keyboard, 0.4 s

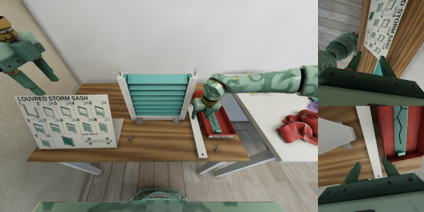R 218 469 318, 0 100 -1, 100 0 0, 62. L -336 200 252, 0 100 0, 0 0 100, 53. Base. Head 0 50. Camera 1321, 0 77 64, 100 0 0

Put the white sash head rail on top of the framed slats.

R> d6 f73 w3
